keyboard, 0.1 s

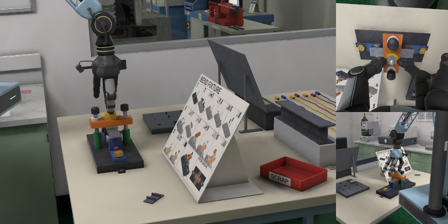R -218 470 1756, 0 100 -1, -24 1 97, 28, tips 0 -27 176, 30 124 157, 0 24 178, -30 124 157. Base. Camera 642, -1 27 96, 100 4 0

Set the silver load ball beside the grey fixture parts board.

> x7 thumb 0 2 0 middle 0 -2 0
